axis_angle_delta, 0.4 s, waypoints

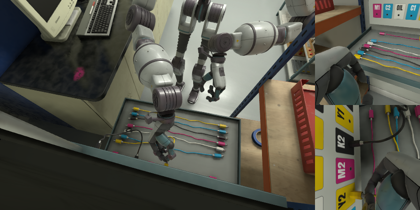R 872 221 903, 55 71 -44, 14 -60 -78, 0, tips 23 46 133, 28 63 136, 9 54 88. L 494 239 844, 38 -25 -89, -57 -82 -1, 17, tips 24 -32 133, 25 -84 135, 9 -55 93. Base. Camera 947 270 1539, -38 -28 -88, -48 88 -7

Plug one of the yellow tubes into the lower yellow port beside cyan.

right position: -0.5 0.1 -0.2; rotation: -0.44 0.63 0.64 0.3; thumb: 0.2 0.5 -0.1; index: 0.1 -0.6 -0.3; middle: 0.0 0.0 0.1
left position: 0.1 0.0 0.0; thumb: 0.0 0.0 0.0; index: 0.0 0.0 0.0; middle: 0.0 0.0 0.0
base: 0.0 0.0 0.0
